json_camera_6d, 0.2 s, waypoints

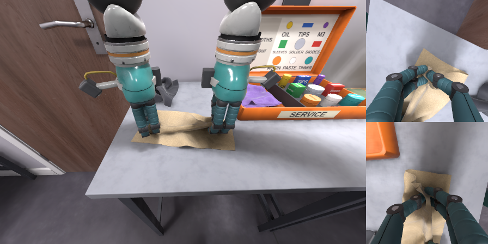R 79 10 292, 0 74 68, 0 68 -74, 0, tips 0 -8 146, 12 3 147, -12 5 148. L -81 13 292, 0 74 67, -36 -62 69, 0, tips 0 7 144, 12 -7 144, -12 -5 142. Base. Head 0 42. Camera 228, 0 -74 -67
{"right": {"position": [0.079, 0.010, 0.292], "rotation": [1.000, 0.004, -0.001, -0.003, 0.676, -0.737], "gripper": 0.000, "thumb": [0.000, -0.008, 0.146], "index": [0.012, 0.003, 0.147], "middle": [-0.012, 0.005, 0.148]}, "left": {"position": [-0.081, 0.013, 0.292], "rotation": [-0.931, 0.245, -0.270, -0.365, -0.623, 0.692], "gripper": 0.000, "thumb": [0.000, 0.007, 0.144], "index": [0.012, -0.007, 0.144], "middle": [-0.012, -0.005, 0.142]}, "base": [0.000, 0.000, 0.000], "head": [0.001, 0.734]}

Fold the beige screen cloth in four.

{"right": {"position": [0.080, 0.004, 0.288], "rotation": [1.000, 0.004, 0.000, -0.003, 0.676, -0.737], "gripper": 0.000, "thumb": [0.000, 0.015, 0.133], "index": [0.012, -0.015, 0.138], "middle": [-0.012, -0.015, 0.138]}, "left": {"position": [-0.081, 0.006, 0.288], "rotation": [-0.931, 0.245, -0.270, -0.365, -0.623, 0.692], "gripper": 0.000, "thumb": [0.000, 0.002, 0.142], "index": [0.012, -0.001, 0.143], "middle": [-0.012, 0.002, 0.139]}, "base": [0.000, 0.000, 0.000], "head": [-0.002, 0.734]}
